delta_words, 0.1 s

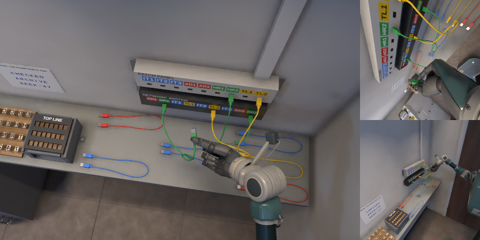R 46 865 296, -89 4 46, 21 93 31, 2, tips 15 34 125, 16 57 125, 6 44 67, -10 42 59, -22 40 54. Base. Camera 2076, 0 93 38, 100 0 0

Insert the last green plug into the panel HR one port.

R right 29 down 3 away 13 tipnear 6 cw 4 tipleft 6 close 1t501505499i501495498m500500499r500500500l500500500 B500500500
